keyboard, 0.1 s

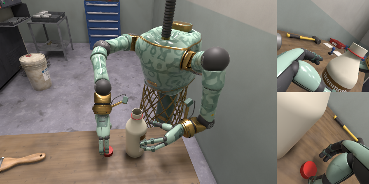R -92 491 354, 0 100 0, 1 0 -100, 46, tips 13 12 105, 20 70 106, 5 70 105. L 50 426 354, -90 26 34, 35 0 94, 81, tips 13 10 103, 18 -89 104, 3 -89 105. Camera 542, 3 59 81, 100 -4 0

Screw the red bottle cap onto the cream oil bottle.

R> f7 s1 z2 thumb -1 -7 0 index 0 3 0 middle 0 3 0 L> a9 f4 w3
